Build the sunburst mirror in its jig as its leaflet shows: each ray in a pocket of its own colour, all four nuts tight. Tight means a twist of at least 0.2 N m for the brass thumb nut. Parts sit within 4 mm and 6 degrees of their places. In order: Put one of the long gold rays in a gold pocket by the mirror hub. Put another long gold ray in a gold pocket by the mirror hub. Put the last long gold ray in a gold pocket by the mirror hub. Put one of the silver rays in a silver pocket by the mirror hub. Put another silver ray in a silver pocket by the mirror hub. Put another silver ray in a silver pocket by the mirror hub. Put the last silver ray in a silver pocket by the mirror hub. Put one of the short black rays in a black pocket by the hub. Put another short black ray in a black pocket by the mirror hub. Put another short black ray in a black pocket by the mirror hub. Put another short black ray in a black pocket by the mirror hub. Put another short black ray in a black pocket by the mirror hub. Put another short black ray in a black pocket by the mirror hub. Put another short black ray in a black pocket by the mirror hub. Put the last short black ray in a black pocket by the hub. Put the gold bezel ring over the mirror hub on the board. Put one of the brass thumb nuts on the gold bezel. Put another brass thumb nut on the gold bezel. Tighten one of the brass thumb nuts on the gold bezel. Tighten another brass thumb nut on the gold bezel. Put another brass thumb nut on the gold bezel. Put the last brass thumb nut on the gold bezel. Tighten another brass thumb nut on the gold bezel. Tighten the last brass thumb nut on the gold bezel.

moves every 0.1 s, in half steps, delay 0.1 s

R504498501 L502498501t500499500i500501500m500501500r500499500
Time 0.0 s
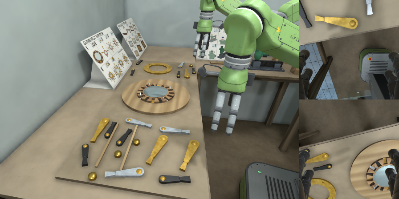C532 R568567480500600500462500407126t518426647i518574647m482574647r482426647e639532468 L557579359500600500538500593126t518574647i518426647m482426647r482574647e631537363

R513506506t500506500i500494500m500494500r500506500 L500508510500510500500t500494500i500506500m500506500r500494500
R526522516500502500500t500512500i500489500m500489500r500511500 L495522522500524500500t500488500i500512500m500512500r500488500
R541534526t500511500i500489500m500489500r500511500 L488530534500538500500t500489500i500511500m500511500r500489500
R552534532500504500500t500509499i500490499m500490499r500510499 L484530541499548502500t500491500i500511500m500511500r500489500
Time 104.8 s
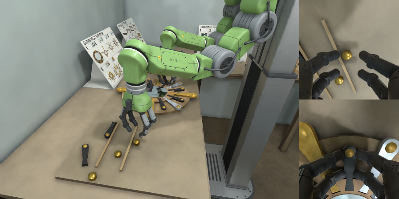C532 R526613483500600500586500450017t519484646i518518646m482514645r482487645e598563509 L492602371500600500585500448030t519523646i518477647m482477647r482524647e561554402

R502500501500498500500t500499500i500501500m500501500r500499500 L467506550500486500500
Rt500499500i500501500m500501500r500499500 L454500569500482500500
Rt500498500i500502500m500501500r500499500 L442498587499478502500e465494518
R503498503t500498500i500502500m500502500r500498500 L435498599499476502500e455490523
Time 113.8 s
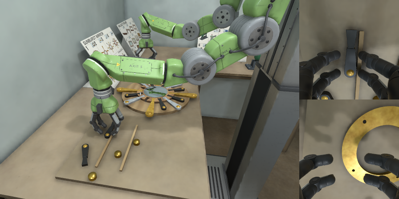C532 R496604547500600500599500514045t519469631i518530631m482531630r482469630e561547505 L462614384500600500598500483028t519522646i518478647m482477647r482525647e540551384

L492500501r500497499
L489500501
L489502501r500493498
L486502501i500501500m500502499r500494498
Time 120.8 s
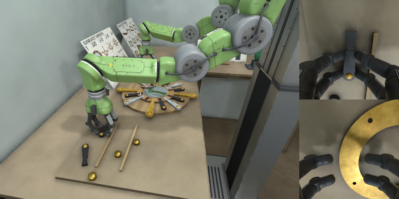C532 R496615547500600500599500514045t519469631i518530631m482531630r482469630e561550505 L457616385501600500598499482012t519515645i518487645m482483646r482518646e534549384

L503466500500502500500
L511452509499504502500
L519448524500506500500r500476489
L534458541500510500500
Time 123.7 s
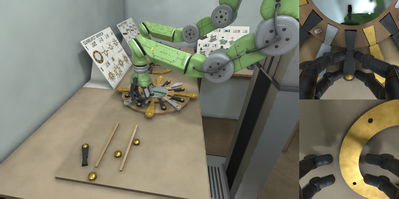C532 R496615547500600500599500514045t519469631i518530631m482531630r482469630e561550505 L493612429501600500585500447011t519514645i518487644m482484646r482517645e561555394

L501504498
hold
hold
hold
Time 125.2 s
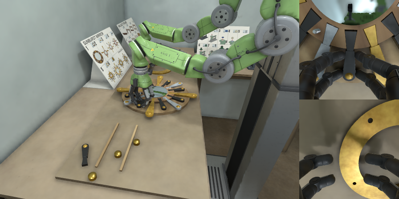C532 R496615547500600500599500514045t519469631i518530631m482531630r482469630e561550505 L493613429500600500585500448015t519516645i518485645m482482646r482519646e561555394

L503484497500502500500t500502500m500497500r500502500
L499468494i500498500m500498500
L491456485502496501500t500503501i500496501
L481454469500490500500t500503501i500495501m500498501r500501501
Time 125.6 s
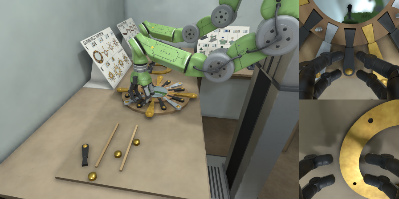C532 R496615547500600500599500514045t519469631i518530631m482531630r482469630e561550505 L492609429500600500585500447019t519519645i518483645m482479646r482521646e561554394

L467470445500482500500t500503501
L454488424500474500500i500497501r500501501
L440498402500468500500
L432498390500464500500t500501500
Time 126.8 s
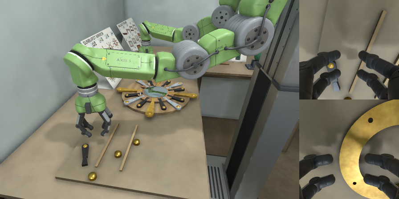C532 R496615547500600500599500514045t519469631i518530631m482531630r482469630e561550505 L454606369501600501599499514029t519523646i518478647m482478647r482522647e532544379

L467528445497480503500
L481518466497488503500
L493508487
hold
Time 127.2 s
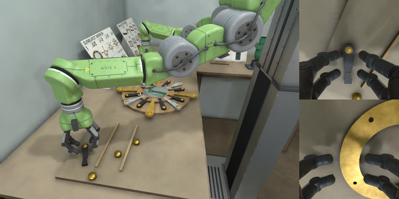C532 R496615547500600500599500514045t519469631i518530631m482531630r482469630e561550505 L447612358501600501596499527029t519523646i518478647m482478647r482522647e522539373

hold
hold
hold
hold
L502498501
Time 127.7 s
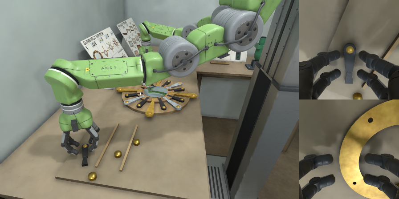C532 R496615547500600500599500514045t519469631i518530631m482531630r482469630e561550505 L447612359500600500596500527029t519523646i518478647m482478647r482522647e522539373

L502498504
hold
hold
hold
L503504497
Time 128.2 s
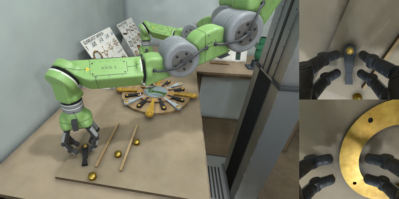C532 R496615547500600500599500514045t519469631i518530631m482531630r482469630e561550505 L447612359500600500596500527029t519523646i518478647m482478647r482522647e522540373

L503512497
L504516498
L503516500499498502500
L503512500
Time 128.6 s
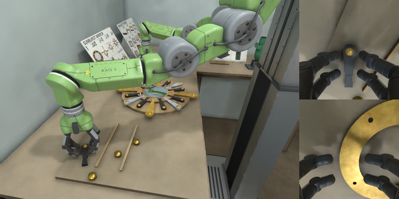C532 R496615547500600500599500514045t519469631i518530631m482531630r482469630e561550505 L447614359500600500596500527029t519523646i518478647m482478647r482522647e522540373

L503508500
L503502500
hold
hold
hold
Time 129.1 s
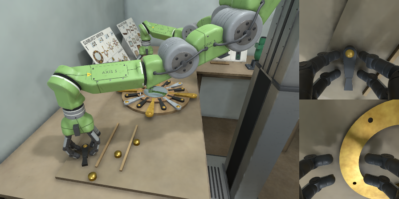C532 R496615547500600500599500514045t519469631i518530631m482531630r482469630e561550505 L447616359500600500596500527029t519523646i518478647m482478647r482522647e522541373

Lt500496500i500505500m500505500r500495500
hold
Lt500496500i500505500m500505500r500494500
L503500500500498500500t500496500i500504500m500504500r500496500
Lt500497499i500506498m500505498r500495498
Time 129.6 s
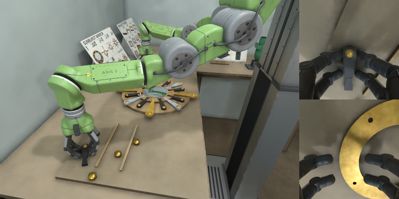C532 R496615547500600500599500514045t519469631i518530631m482531630r482469630e561550505 L447616359500600500596500528021t519519647i518482647m482483647r482517647e522541373

L503500500500500500500t500490496i500516494m500514494r500486494
Lt500484493i500525488m500522489r500478489
L503496500t500483492i500526487m500522489r500478489
L503482500i500525488m500521490
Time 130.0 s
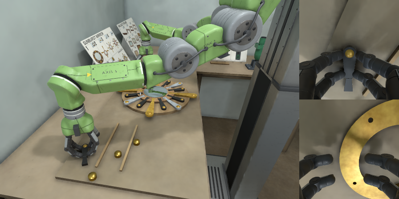C532 R496615547500600500599500514045t519469631i518530631m482531630r482469630e561550505 L447616359500600500596500528018t519517646i518483646m482487645r482514645e522541373

L503466503500502500500m500520491
L507454516500500500500r500479490
L512450533500494500500
L519456559500488500500
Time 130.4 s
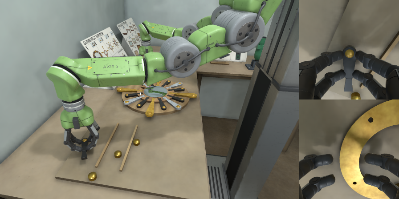C532 R496615547500600500599500514045t519469631i518530631m482531630r482469630e561550505 L448609361500600500596501528017t519517646i518483646m482487645r482514645e524540374

L527468581501486498500e525510536
L535484603501482498500e530516542
L536494617501478498500e532516546
L538500624501478498500
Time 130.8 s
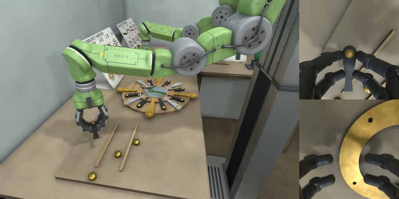C532 R496615547500600500599500514045t519469631i518530631m482531630r482469630e561550505 L453604379499600500592501539017t519517646i518483646m482487645r482514645e530542381

L540500622501478498500
L541500624501478498500
L540498622501476498500
L541498621501476498500
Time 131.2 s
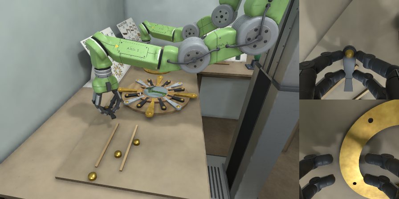C532 R496615547500600500599500514045t519469631i518530631m482531630r482469630e561549505 L461604405500600500585500553017t519517646i518483646m482487645r482514645e537544390

L540500622500478500500
L540500622502478501500
L538498621503478500500
L539498620503478500500e499490548
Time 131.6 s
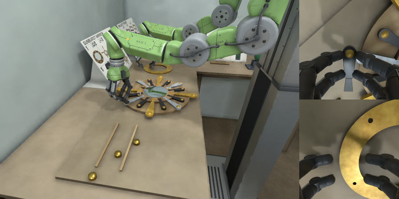C532 R496615547500600500599500514045t519469631i518530631m482531630r482469630e561549505 L470604430499600499574501567017t519517646i518483646m482487645r482514645e541543400

L539498620503478500500e497490552
L539500620501478498500e494484555
L538498618501478498500e492478558
L535498603502480501500e493478553
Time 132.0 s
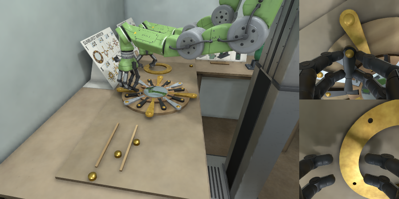C532 R496615547500600500599500514045t519469631i518530631m482531630r482469630e561550505 L478604456500600499563501578017t519517646i518483646m482487645r482514645e541540410

L528498582502484501500e495482545
Re497498500 L520510555503490500500e495492532
L513524531503494500500
L506526512
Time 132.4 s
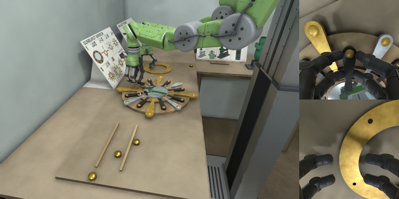C532 R496615547500600500599500514045t519469631i518530631m482531630r482469630e561550505 L483606472500600499554500584017t519517646i518483646m482487645r482514645e540537420

L503518503
hold
hold
hold
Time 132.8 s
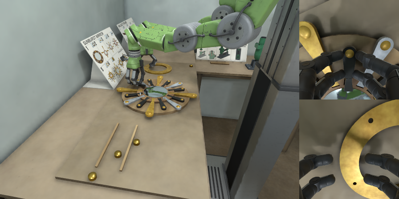C532 R496615547500600500599500514045t519469631i518530631m482531630r482469630e561550505 L483609473500600500554500584017t519517646i518483646m482487645r482514645e540538421

hold
Lt499483492i500526488m500519492r500480491
L501498496
hold
L501498496
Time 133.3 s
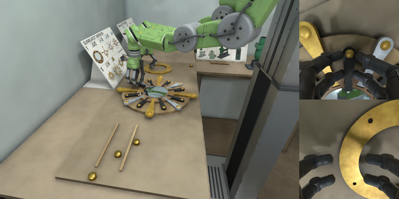C532 R496615547500600500599500514045t519469631i518530631m482531630r482469630e561550505 L483609473500600500554500584017t518517645i518484646m482486645r482513645e540538421

hold
hold
R504506498 L501500498500498500500
R505512497 L501502498500496500500
R505518497 L501506498
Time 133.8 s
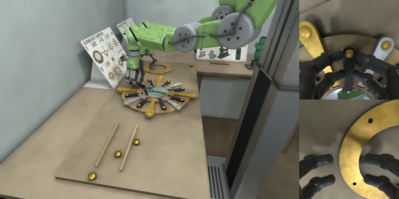C532 R496616547500600500599500514045t519469631i518530631m482531630r482469630e561550505 L483609473500600500553500585017t518517645i518484646m482486645r482513645e540538421

R503520497 L501508498
R501516498 L503512497
R501510498 L503512497
L501510498
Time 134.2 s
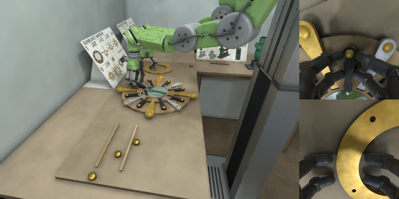C532 R496620547501600500599499514045t519469631i518530631m482531630r482469630e561551505 L483611473500600500552500585017t518517645i518484646m482486645r482513645e540538421

L501506498
hold
L503500497
hold
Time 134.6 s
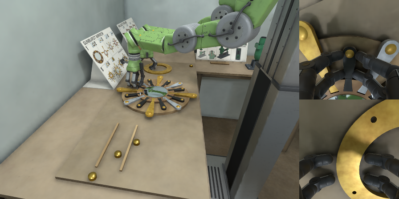C532 R496620547500600500599500514045t519469631i518530630m482531630r482469630e561551505 L483613473500600500552500585017t518517645i518484646m482486645r482513645e539538421

hold
Rt500507500i500495501m500495501r500505501 Lt500491497i500514495m500510497r500490497
Rt500513500i500489500m500489500r500511500 L501500498500498500500t500499500i500501500m500501500r500499500
R501498498500498500500t500512500i500488500m500488500r500512500 Lt500501500i500499500m500499500r500501500
Rt500499498i500496498m500496498r500504498 Lt500501499i500498500m500499499r500501499
R501500498t500505495i500488493m500488493r500510494 Lt500501499i500498500m500498499r500502499
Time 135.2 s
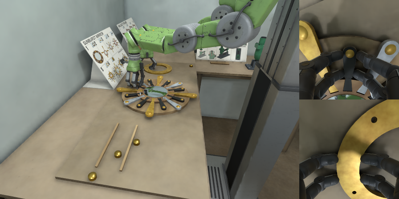C532 R496620547500600500599500515030t519478632i518524631m482524631r482477631e561551505 L483613473500600500552500586020t518519646i518482646m482485646r482515646e539538422

Rt500512492i500479487m500480487r500519488 L501498496t500502500i500497500m500498500r500502500
Rt500514493i500478488m500478488r500522488 L501484496t500502500i500496500m500497500r500503500
Rr500521488 L502468494500502500500i500496500m500498500r500502500
L503452484m500496501r500504501
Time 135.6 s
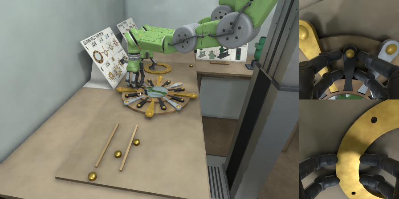C532 R496621547500600500599500515030t519477629i518523630m482523630r482477629e561551505 L483612473500600500552500586025t518521646i518480646m482482645r482517645e540538421

Rt500512494i500481489m500481489r500519490 L505450465500498500500t500501501i500498501m500496501r500504501
Rt500508496i500485493m500485493r500514493 L508462439m500496501r500504501
R503494497 L510478415500496500500t500501501
R503482497 L512492394500496500500e535526438
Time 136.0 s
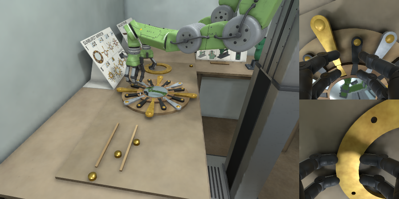C532 R496621547500600500599500515030t519477629i518523630m482523630r482477629e561551505 L483603467499600500551500586030t518523646i518477646m482478646r482521646e543538416

R501466496500502500500 L513498379498494499500r500501500e539532433
R500452484500504500500e496492502 L514500372498494499500e540524435
R499446466500504500500e504502485 L514502372498494499500e541518440
R498438442500506500500t499510496i500483491m500483491r500516492e509500474 L514502372498494499500e521512468
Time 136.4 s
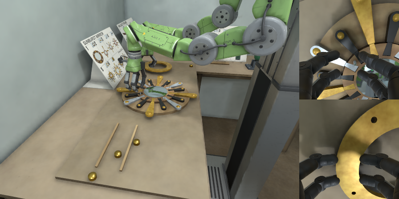C532 R496615546500600499599500513030t519477629i518523630m482523630r482477629e561550504 L485602443499600501548500588030t518523647i518477647m482477646r482523646e552544402

R496438417501508498500t499511495i500480489m500480489r500519491 L515500370498494499500
R494460397501510498500t499513493i500478487m500478487r500521489 L515500370500494500500
R493484381498512499500 L517502372498494499500
R494496377498512499500i500479488 L513500374498494499500
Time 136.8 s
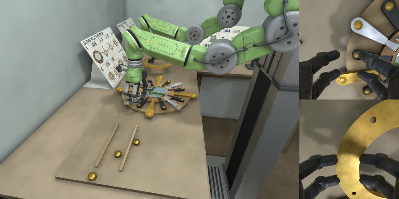C532 R495604530500600501600500508030t518477630i518523630m482524630r482477629e565551497 L488602417500600501544499590030t518523647i518477647m482477646r482523646e561546391

R493500378498512499500t501514493r500520489 L513500374497494500500
R493500378498512499500 L513500374497494500500
R493498378498512499500 L514500378497494500500
R494498377498512499500 L513500392e507510485
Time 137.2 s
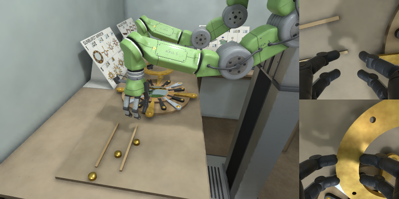C532 R493604505500600501600500499029t519477630i518522630m482524630r482477629e568553488 L490602391500600501541499591030t518523647i518477647m482477646r482523646e567547385

R494498377498512499500 L512500412498496499500e502510488
R495500380498512499500e491500467 L509500438
R492496383497510500500 L505498463
R494498397497510500500 L502498481
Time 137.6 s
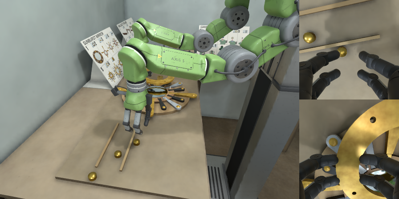C532 R492604479501600501599500490028t519478629i518522630m482523630r482477629e567555481 L492602372500600501538499593030t518523647i518477647m482477646r482523646e568548383

R496502417497508500500 L502500494
R499510445500506500500
R501518467
R500520484
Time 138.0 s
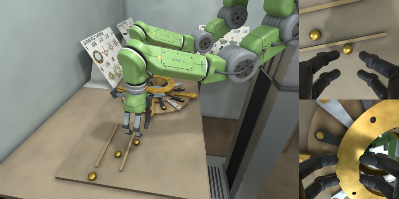C532 R490605461500600501599500484028t519478629i518523630m482523630r482477629e565554475 L492602370500600500538500593030t518523647i518477647m482477646r482523646e568548382

R502516494497500500500
R502508501
hold
hold
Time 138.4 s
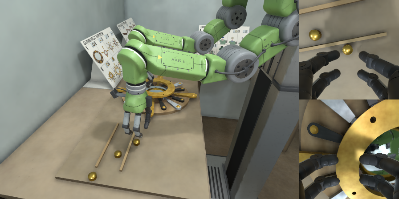C532 R490608459500600500599500483028t519478629i518523630m482523630r482477629e565555475 L492602370500600500538500593030t518523647i518477647m482477646r482523646e568548382

hold
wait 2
R503498503 L502498504
hold
R502498504t500512494i500479487m500477486r500520490
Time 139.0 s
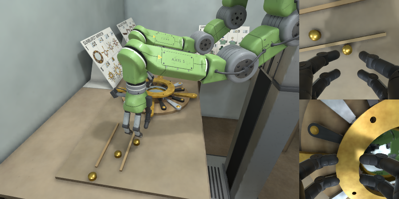C532 R490608459500600500599500483028t519478629i518523630m482523630r482477629e565555475 L492602370500600500538500593030t518523647i518477647m482477646r482523646e568548382

hold
hold
R504502498499500494500
R506504499498502490500
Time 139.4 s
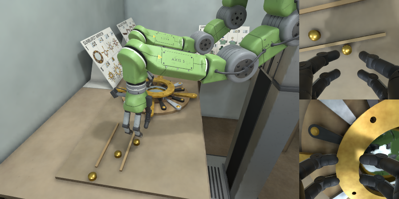C532 R490608460500600500599500483028t519478629i518522629m482523630r482477629e565555475 L492602370500600500538500593030t518523647i518477647m482477646r482523646e568548382

R503506500
R503510500497500497500
R503514500
R503516503
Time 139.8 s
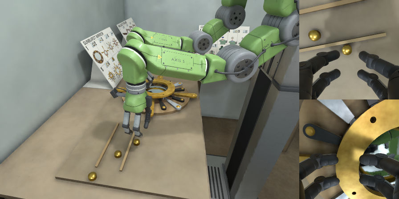C532 R490610459504600498598495483028t519478629i518522629m482523630r482477629e563555475 L492602370500600500538500593030t518523647i518477647m482477646r482523646e568548382

R502514501
R502512501
R503508500
R503506500
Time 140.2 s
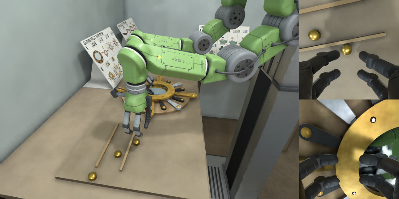C532 R490614459504600498598495483028t519478629i518522629m482523630r482477629e564556475 L492602370500600500538500593030t518523647i518477647m482477646r482523646e568548382

hold
hold
R503498503
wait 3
Lt500503501i500497501m500497501r500503501
Lt500515504i500485504m500485504r500515504
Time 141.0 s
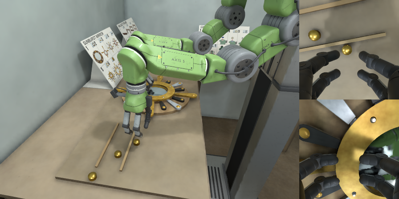C532 R491614459504600498598495483028t519478629i518522629m482523630r482477629e564556475 L492602370500600500538500593030t518523647i518477647m482477646r482523646e568548382

Lt500533504i500468504m500467504r500533504
Rt499512495i501479487m501477485r501520491 Lt500539500i500460500m500461500r500539500
Lt500532496i500465496m500465496r500535496
Lt500519496
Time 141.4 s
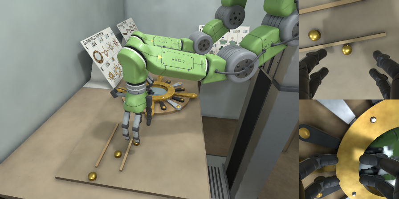C532 R491614459504600498598495483028t519478629i518522629m482523630r482477629e564556475 L492602370500600500538500593092t518555651i518447651m482447651r482553651e568548382

Lt500510497
hold
hold
Rt500506497i500488494m500487493r500511496 L500506500500506500500t500489500i500505500m500505500r500495500
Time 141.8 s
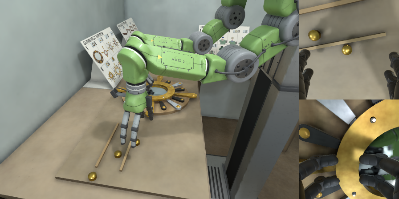C532 R491614459504600498598495483028t518478629i518522629m482523630r482477629e564556475 L492602370500600500538500593126t518575647i518427647m482427647r482573647e568548382

Rt501500500i500499500m500499500r500501500 L498510499500516500500t500486501i500511500m500511500r500489500
R502500501500498500500t500499500i500501500m500501500r500499500 L495508496500528500500t500488500i500510500m500511500r500489500
Rt500498500i500502500m500502500r500498500 L491500495499538502500t500493499i500509499m500511499r500490499
R503500500t500498500i500502500m500502500r500498500 L489498494500548500500t500495499i500510499m500511499r500489499
